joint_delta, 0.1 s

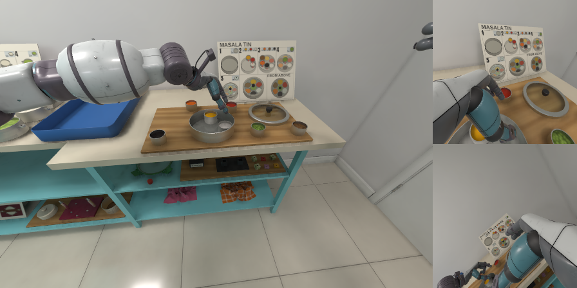R joints 67 65 9 137 -101 62 -83, 593 -226 1213, 29 90 -32, 95 -30 5, 119, tips 21 -14 152, 30 130 154, 6 130 155. L joints 129 57 -90 109 66 -51 87, 828 145 957, 11 -56 -82, -98 -22 1, 45, tips 21 -13 153, 21 -103 155, 9 -54 92. Torso joints 287. Camera 257 23 1244, 73 20 -65, 27 -96 0

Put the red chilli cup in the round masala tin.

R498499500500499499499500 L496468499474416449620501t500500500i500500500m500500501 T501
